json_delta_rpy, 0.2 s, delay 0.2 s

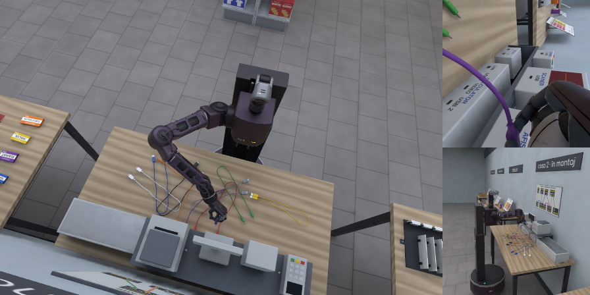R 528 -59 996, 72 -2 -69, 3 100 0, 3, tips 14 27 91, 16 46 93, 5 38 53, -9 36 47, -18 35 42. Base. Camera 739 -66 2210, -43 -4 -90, -22 97 6

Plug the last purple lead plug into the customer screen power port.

{"arm": {"position": {"x": 9.0, "y": -0.5, "z": -13.9}, "grip": 0.00}}
